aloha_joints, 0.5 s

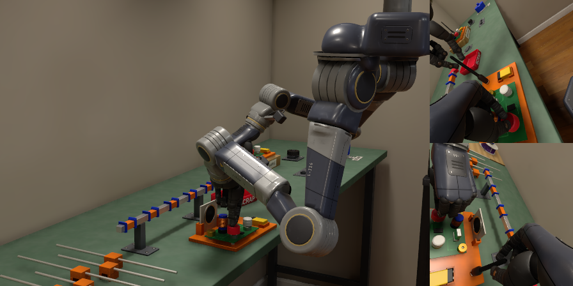R joints 42 55 -83 110 48 -71 15, 439 -40 139, 0 0 -100, 69 72 0, 4, tips 16 33 124, 16 59 126, 6 45 70, -9 42 62, -22 40 57. L joints 67 22 -77 109 55 -92 -55, 368 115 67, 1 0 -100, -19 98 0, 0, tips 15 -39 125, 16 -56 125, 7 -44 74, -10 -41 66, -22 -39 60. Torso joints 623. Base. Camera -262 1385 533, 47 -86 -19, -88 -48 1
[1.177, 0.386, -1.337, 1.898, 0.961, -1.604, -0.953, 0.00, 0.015, -0.039, 0.125, 0.016, -0.056, 0.125, 0.007, -0.044, 0.074, -0.010, -0.041, 0.066, -0.022, -0.039, 0.060, 0.733, 0.961, -1.453, 1.922, 0.846, -1.240, 0.266, 0.04, 0.016, 0.033, 0.124, 0.016, 0.059, 0.126, 0.006, 0.045, 0.070, -0.009, 0.042, 0.062, -0.022, 0.040, 0.057, 0.623, 0.000, 0.000, 0.000]

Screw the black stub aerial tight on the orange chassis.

[1.203, 0.360, -1.359, 1.867, 0.946, -1.588, -0.992, 0.03, 0.017, -0.034, 0.126, 0.015, -0.060, 0.126, 0.007, -0.043, 0.074, -0.010, -0.041, 0.066, -0.022, -0.039, 0.060, 0.729, 0.964, -1.449, 1.918, 0.850, -1.241, 0.266, 0.00, 0.011, 0.044, 0.123, 0.023, 0.048, 0.124, 0.006, 0.045, 0.069, -0.009, 0.042, 0.063, -0.021, 0.040, 0.057, 0.622, 0.000, 0.000, 0.000]
